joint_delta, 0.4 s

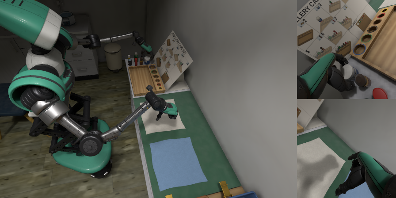R joints 49 36 -22 91 39 -81 13, 619 -273 133, 0 -1 -100, 99 11 0, 72, tips 15 -12 123, 15 105 124, 6 44 75, -10 40 66, -22 39 60. L joints 57 42 -29 55 69 -64 -35, 649 396 51, 0 -1 -100, -90 44 0, 63, tips 15 -8 124, 24 -85 125, 6 -86 126, -10 -40 66, -22 -39 60. Torso joints 241. Base. Camera 373 -729 863, 18 62 -76, 98 -22 5

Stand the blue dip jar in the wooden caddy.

R500500500500500500500499t500500500i500500501m500500500r500500500l500500500 L500500500500500500500489t500494500i500506500m500507500r500500500l500500500 B500500500
